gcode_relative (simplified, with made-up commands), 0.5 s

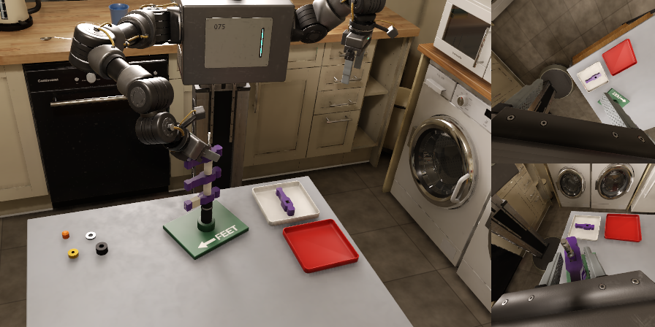R 549 -158 280, -38 67 -64, 87 49 0, 41. L 401 279 428, 0 0 -100, 78 -63 0, 110. Camera 1638 -355 1050, -78 22 -58, 22 97 7

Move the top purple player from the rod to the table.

T1 G91 G1 X0.4 Y-0.8 Z7.9 A0.0 B0.0 C0.0 S0.6
